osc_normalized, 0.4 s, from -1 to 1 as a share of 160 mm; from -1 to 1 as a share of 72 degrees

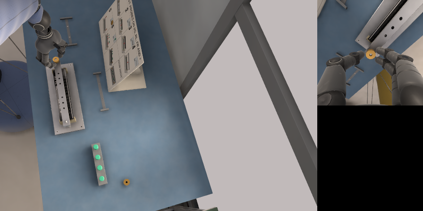R 530 -109 963, -1 0 -100, -58 -82 1, 31, tips 0 -27 177, 15 25 178, -15 26 178. Base. Camera 876 -682 2002, 13 36 -93, 99 6 16

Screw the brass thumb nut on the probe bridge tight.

[-0.009, 0.000, 0.001, 0.003, 0.001, 0.576, 0.60, 0.000, 0.000, 0.000, 0.000, 0.000, 0.000, 0.000, 0.000, 0.000, 0.000, 0.000, 0.000]
